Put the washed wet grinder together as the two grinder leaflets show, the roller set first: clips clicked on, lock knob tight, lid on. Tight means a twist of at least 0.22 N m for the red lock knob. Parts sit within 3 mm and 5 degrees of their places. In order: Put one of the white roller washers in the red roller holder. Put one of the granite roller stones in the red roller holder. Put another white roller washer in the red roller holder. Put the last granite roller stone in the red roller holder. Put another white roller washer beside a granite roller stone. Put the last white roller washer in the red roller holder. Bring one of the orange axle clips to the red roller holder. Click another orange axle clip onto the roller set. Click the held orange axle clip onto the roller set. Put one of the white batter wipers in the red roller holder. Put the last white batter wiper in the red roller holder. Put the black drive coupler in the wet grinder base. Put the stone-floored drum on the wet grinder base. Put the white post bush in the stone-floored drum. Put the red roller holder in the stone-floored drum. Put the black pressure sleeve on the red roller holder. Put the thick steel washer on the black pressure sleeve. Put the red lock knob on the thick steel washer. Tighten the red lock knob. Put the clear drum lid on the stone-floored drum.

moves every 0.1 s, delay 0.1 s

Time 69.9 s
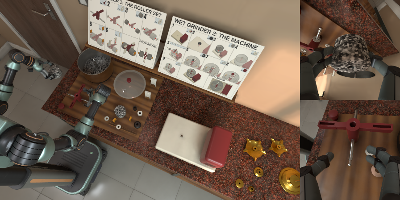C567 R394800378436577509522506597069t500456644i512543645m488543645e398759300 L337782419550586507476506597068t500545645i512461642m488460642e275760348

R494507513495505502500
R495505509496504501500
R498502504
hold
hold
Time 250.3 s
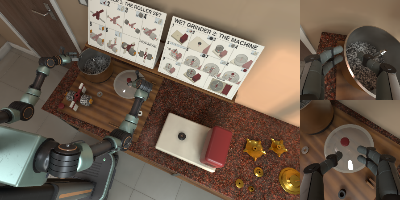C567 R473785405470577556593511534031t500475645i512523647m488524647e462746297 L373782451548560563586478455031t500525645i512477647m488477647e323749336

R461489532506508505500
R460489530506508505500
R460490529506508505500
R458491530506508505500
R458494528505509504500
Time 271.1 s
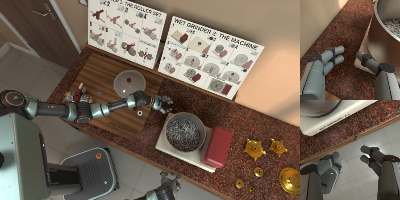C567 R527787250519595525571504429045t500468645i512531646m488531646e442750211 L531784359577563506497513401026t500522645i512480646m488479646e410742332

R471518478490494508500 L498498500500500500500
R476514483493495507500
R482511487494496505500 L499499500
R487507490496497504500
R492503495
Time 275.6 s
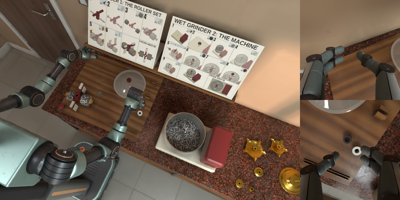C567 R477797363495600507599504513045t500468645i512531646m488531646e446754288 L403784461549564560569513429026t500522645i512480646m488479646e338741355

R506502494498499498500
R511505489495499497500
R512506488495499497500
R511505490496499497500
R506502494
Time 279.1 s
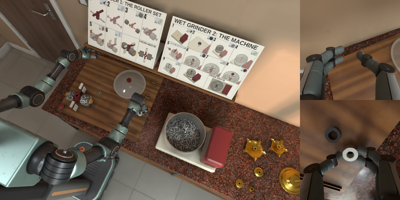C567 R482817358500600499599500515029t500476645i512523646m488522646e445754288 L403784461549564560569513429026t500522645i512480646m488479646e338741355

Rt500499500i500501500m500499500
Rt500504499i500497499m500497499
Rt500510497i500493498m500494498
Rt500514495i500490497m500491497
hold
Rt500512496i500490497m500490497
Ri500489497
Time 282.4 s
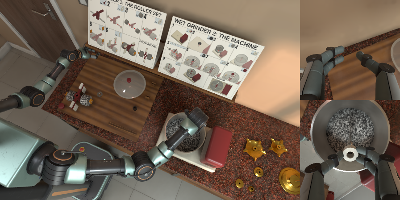C567 R553759312500600500593500536025t500478645i512521646m488520646e491716264 L403784461549564560569513429026t500522645i512480646m488479646e338741355

R503501491
hold
hold
hold
hold
hold
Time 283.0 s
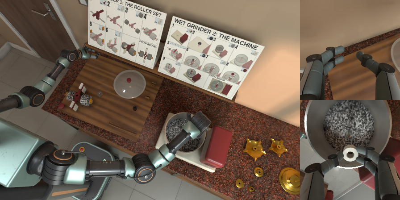C567 R555760309500600500593500537025t500478645i512521646m488520646e492715262 L403784461549564560569513429026t500522645i512480646m488479646e338741355

R497498499
R496498499
hold
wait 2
R498499500
R497501502
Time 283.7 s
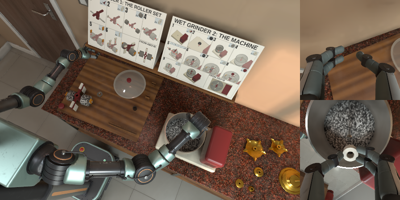C567 R554760309500600500593500537025t500478645i512521646m488520646e491715261 L403784461549564560569513429026t500522645i512480646m488479646e338741355

R496502503
R496501503
R497501503500499500500
R497501503
R496502503
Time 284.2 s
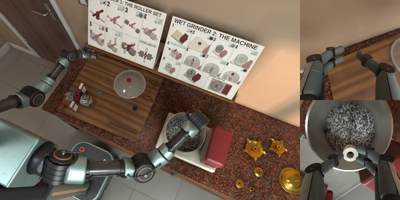C567 R553761311500600500593500538025t500478645i512521646m488520646e491716262 L403784461549564560569513429026t500522645i512480646m488479646e338741355

R496502503
R496501503
R497501503501500500500
R497501503
R496501503
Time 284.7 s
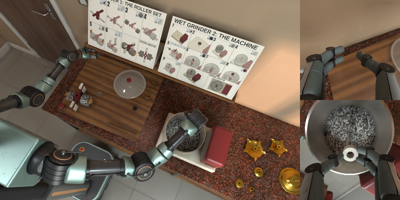C567 R552763313500600500593500538025t500478645i512521646m488520646e490717264 L403784461549564560569513429026t500522645i512480646m488479646e338741355

R496502503
R496502503
R497503502
R498503501
R498503500
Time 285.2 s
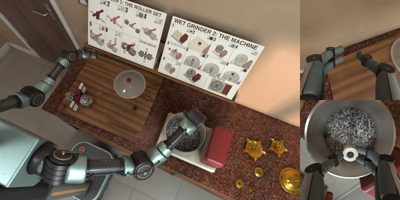C567 R551765315500600500593500538025t500478645i512521646m488520646e490719265 L403784461549564560569513429026t500522645i512480646m488479646e338741355

R498503499
R498504498
R498504499
R498504499
R499504499
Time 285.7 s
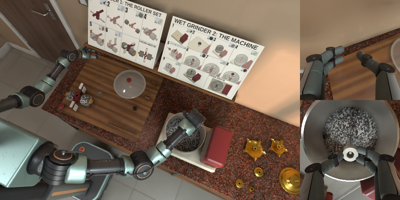C567 R551768315500600500593500538025t500478645i512521646m488520646e489720265 L403784461549564560569513429026t500522645i512480646m488479646e338741355

R499504499
R498503500
R498504499
R498504499
R498502499
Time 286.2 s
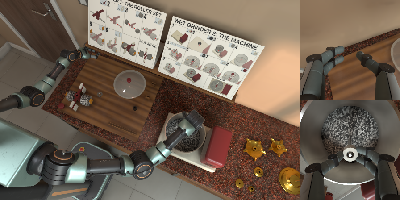C567 R551771315500600500593500538025t500478645i512521646m488520646e489721265 L403784461549564560569513429026t500522645i512480646m488479646e338741355

hold
hold
R498510500
R498521500
R498527499
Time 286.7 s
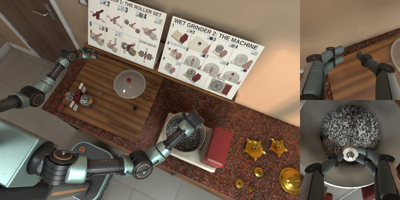C567 R551775315500600500593500538025t500478645i512521646m488520646e488721266 L403784461549564560569513429026t500522645i512480646m488479646e338741355

R499527499
R498526499
R498524499
R498518499
R498512499
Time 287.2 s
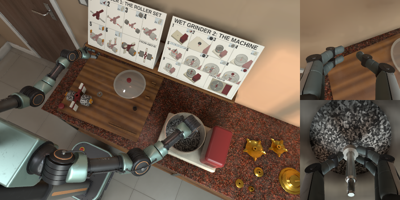C567 R551790315500600500593500538025t500478645i512521646m488520646e486725269 L403784461549564560569513429026t500522645i512480646m488479646e338741355

R498505500
hold
R499498499
hold
Rt500509497i500492498m500492497
Rt500503499i500497499m500497499
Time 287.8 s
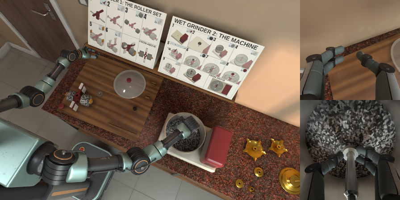C567 R551793315500600500593500538025t500478645i512521646m488520646e485726270 L403784461549564560569513429026t500522645i512480646m488479646e338741355

Rt500499500i500501500m500501500
Rt500498500i500502500m500502500
Rt500497500i500503500m500503500
Rt500496500i500504500m500504500
Rt500493500i500507500m500509500
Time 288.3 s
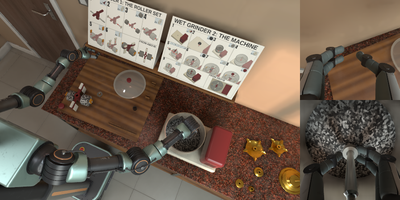C567 R551793315500600500593500538030t500475645i512524646m488522646e485726270 L403784461549564560569513429026t500522645i512480646m488479646e338741355

hold
hold
hold
R498497499
R498487499
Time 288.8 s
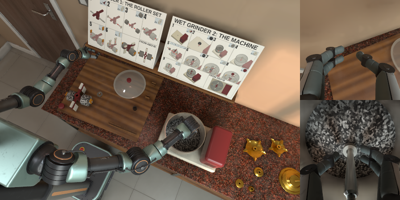C567 R551793315500600500593500538045t500468645i512530647m488530646e485726270 L403784461549564560569513429026t500522645i512480646m488479646e338741355

R498475499
R498467499
R498464499
R499463499
R499464499
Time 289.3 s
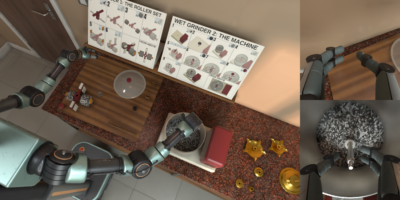C567 R551778315500600500593499538045t500468645i512531646m488531646e487723266 L403784461549564560569513429026t500522645i512480646m488479646e338741355

R498463499
R498464499
R498470499
R499478499
R499488500
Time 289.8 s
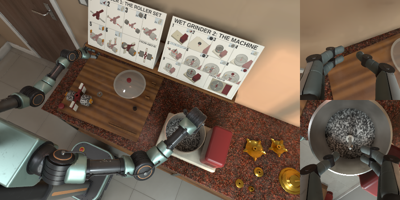C567 R551761315500600500593500538045t500468645i512531646m488531646e490718265 L403784461549564560569513429026t500522645i512480646m488479646e338741355

hold
R498499499
hold
R497499500t500503500i500496500m500496500 L498498499500501500500
R491500508501500500500t500504500i500495500m500495500 L498497498501505504500
R484502518503500501500t500504500i500495500 L497496496502510508500
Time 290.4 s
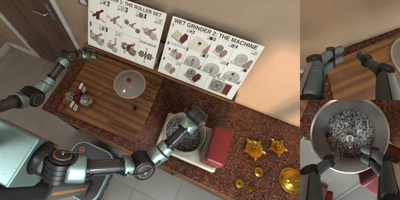C567 R551759315500600500593500538044t500469645i512530647m488530646e491717265 L403784461549564559569513429026t500522645i512480646m488479646e338741355

R477504527504499503500t500504500i500495500m500495500 L496495495503516511500
R471505533504499504500t500504500i500496500m500495500 L496494494504520513500
R466505537505499504500t500504500i500497500 L495492493505523514500
R464505537505499505500i500498500 L494492493506524514500
R461504536505500506500 L494492492506525514500
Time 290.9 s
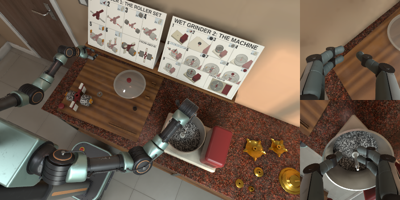C567 R540762329496600506592502539031t500475645i512523646m488523646e487723271 L402782458551570550544528415026t500522645i512480646m488479646e336739358

R461503534505500507500t500503499i500497499m500497499 L495492491506525513500
R459503533505501507500t500499500i500500501m500501500 L494491491506526512500
R457502532504501507500t500500501i500501500m500501500 L494492490506526511500
R455503530504501508500 L493492490507527510500
R456503529503501508500 L493492490507527509500
